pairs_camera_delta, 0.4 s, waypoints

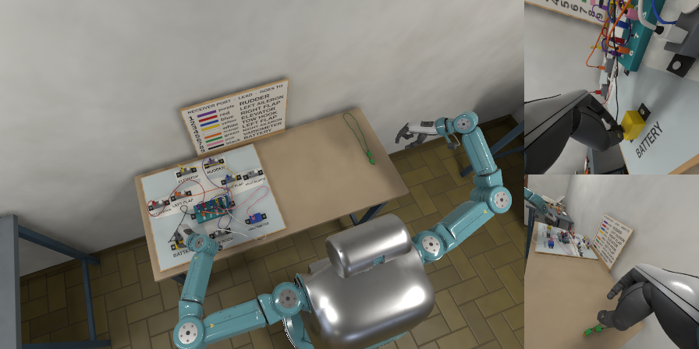R 547 -120 1281, -26 53 80, -85 -52 7, 15, tips 15 26 124, 15 68 126, 7 44 74. L -333 270 1315, -55 55 63, 42 83 -37, 2, tips 16 -35 124, 15 -60 126, 7 -45 63. Base. Camera 1356, -2 -43 -90

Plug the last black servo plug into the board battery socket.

R: position x=-1 y=+0 z=-1 grip=+1 thumb thumb_x=+0 thumb_y=-1 thumb_z=+1 index index_x=+0 index_y=+0 index_z=+0 middle middle_x=+0 middle_y=+0 middle_z=+0 | L: position x=-1 y=+2 z=+1 rotation rx=-0.2 ry=+2.3 rz=+4.8 grip=-2 thumb thumb_x=+4 thumb_y=-16 thumb_z=-6 index index_x=+3 index_y=+18 index_z=-6 middle middle_x=+0 middle_y=+0 middle_z=+0 | base forward=+0 left=+0 turn_left=+0.0
